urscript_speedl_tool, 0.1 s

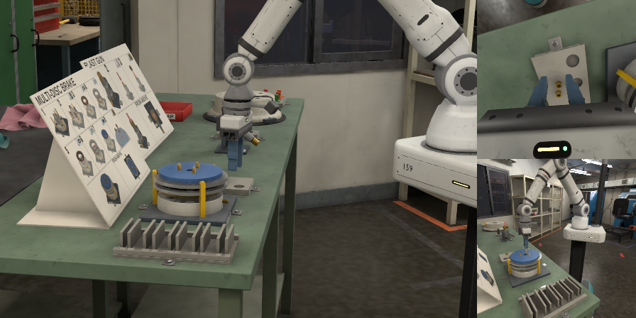R 0 487 1804, -2 100 -1, -29 -1 -96, 30. Base. Camera 545, 0 25 97, 100 -2 0

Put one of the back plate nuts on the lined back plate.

speedl(in_tool([-0.076, 0.007, 0.036, 0.02, 0.05, 0.16]), a=5)
rq_move(186)
set_base([0.000, 0.000, 0.00])
